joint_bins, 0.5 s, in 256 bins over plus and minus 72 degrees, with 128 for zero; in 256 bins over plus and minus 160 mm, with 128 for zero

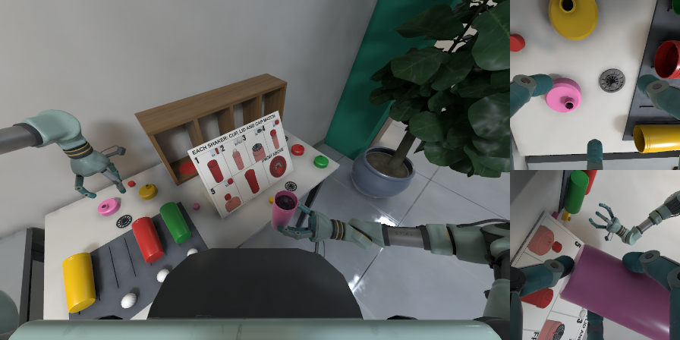R joints 52 59 -105 111 -142 -41 -153, 347 -86 927, 17 98 0, 1 0 100, 56, tips 0 -31 146, 33 19 146, -33 20 146. L joints 104 64 -123 76 130 -92 108, 469 523 946, -10 -1 -99, -30 -95 4, 91, tips 0 54 146, 46 -27 147, -46 -27 147. Torso joints 413. Base. Head 0 48. Camera 104 1 1446, 67 0 -75, 0 -100 0

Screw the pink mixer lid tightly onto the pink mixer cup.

128 128 128 128 128 128 128 74 128 128 128 128 128 128 128 128 128 111 126 132 104 129 147 130 164 128 128 128 128 128 128 128 128 128 128 128 128 128 128 128
